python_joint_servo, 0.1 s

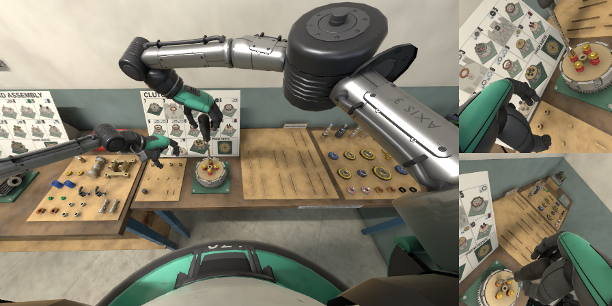R joints 101 -11 -104 62 89 -114 149, 456 58 277, -1 -1 -100, 14 -99 1, 38, tips 15 20 124, 21 74 125, 4 74 125, -12 74 122, -27 76 109. L joints 63 70 -85 111 68 -38 10, 446 217 113, -2 0 -100, -80 60 1, 60, tips 15 -9 124, 23 -84 126, 6 -84 125, -10 -41 66, -21 -39 59. Torso joints 410. Base. Head -3 51. Camera 80 -3 595, 62 -3 -78, -5 -100 0
right.servo_j([1.765, -0.192, -1.810, 1.075, 1.554, -1.998, 2.603])
right.gripper.move(0.038)
right.move_thumb(0.015, 0.020, 0.124)
right.move_index(0.021, 0.074, 0.125)
right.move_middle(0.004, 0.074, 0.125)
right.move_ring(-0.012, 0.074, 0.122)
right.move_little(-0.027, 0.076, 0.109)
left.servo_j([1.092, 1.218, -1.484, 1.938, 1.182, -0.656, 0.170])
left.gripper.move(0.060)
left.move_thumb(0.015, -0.009, 0.124)
left.move_index(0.023, -0.084, 0.126)
left.move_middle(0.006, -0.084, 0.125)
left.move_ring(-0.010, -0.041, 0.066)
left.move_little(-0.021, -0.039, 0.059)
torso.move(0.410)
base.move(0.000, 0.000, 0.000)
head.move(-0.051, 0.888)

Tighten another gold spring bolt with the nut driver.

right.servo_j([1.782, -0.033, -1.772, 1.414, 1.332, -1.856, 2.291])
right.gripper.move(0.045)
right.move_thumb(0.015, 0.017, 0.124)
right.move_index(0.021, 0.077, 0.125)
right.move_middle(0.004, 0.077, 0.125)
right.move_ring(-0.012, 0.078, 0.122)
right.move_little(-0.027, 0.079, 0.109)
left.servo_j([1.092, 1.218, -1.484, 1.939, 1.180, -0.657, 0.173])
left.move_ring(-0.010, -0.040, 0.066)
head.move(-0.053, 0.886)
